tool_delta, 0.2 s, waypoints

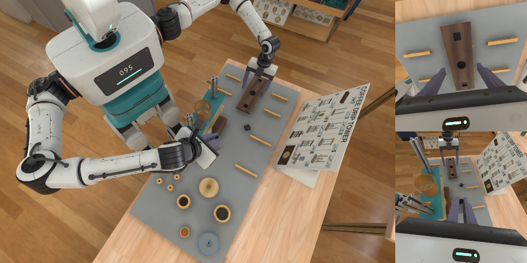R 36 664 266, 46 75 47, 68 3 -73, 12. L 250 897 631, -9 99 -15, 87 0 -50, 98. Base. Camera 970, -4 91 40, 100 5 0

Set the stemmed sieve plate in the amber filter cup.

R538479475501500500488 L500500500500500500500 B500500500
